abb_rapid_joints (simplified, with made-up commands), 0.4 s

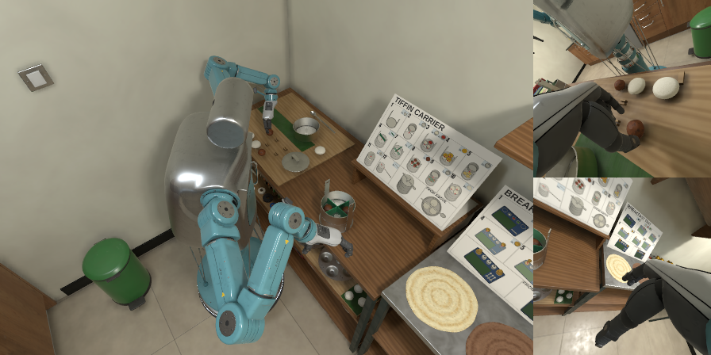R joints 63 74 -15 140 80 -102 53, 400 -313 1052, 0 0 -100, 100 0 0, 96, tips 15 -12 123, 21 106 124, 4 106 125. L joints 88 116 -106 102 124 -78 -122, 188 516 810, -1 2 -100, 9 100 2, 31, tips 15 -15 124, 15 -79 125, 6 -44 75. Torso joints 228. Base. Camera 325 -802 1947, -9 65 -75, 100 4 -9
T_ROB_R: MoveAbsJ [63.1,74.4,-15.0,139.9,80.2,-101.7,52.9], v10, fine, tool0;
T_ROB_R: g_MoveTo 96.0;
T_ROB_R: Set_thumb [15.0,-12.0,123.1];
T_ROB_R: Set_index [21.2,105.7,124.2];
T_ROB_R: Set_middle [4.0,106.3,125.3];
T_ROB_L: MoveAbsJ [88.0,115.7,-106.4,101.8,123.9,-77.7,-122.2], v10, fine, tool0;
T_ROB_L: g_MoveTo 31.4;
T_ROB_L: Set_thumb [15.0,-14.9,124.4];
T_ROB_L: Set_index [15.0,-79.0,125.0];
T_ROB_L: Set_middle [6.4,-43.5,74.8];
Set_torso [228.0];
Set_base [0.0,0.0,0.0];

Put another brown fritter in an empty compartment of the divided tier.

T_ROB_R: Set_index [21.2,105.6,124.3];
T_ROB_L: MoveAbsJ [87.9,112.3,-111.4,99.1,124.4,-73.0,-124.5], v80, fine, tool0;
T_ROB_L: Set_thumb [15.2,-15.1,124.3];
T_ROB_L: Set_index [15.0,-79.1,125.0];
T_ROB_L: Set_middle [6.4,-43.5,74.2];
Set_base [0.0,-0.1,0.0];
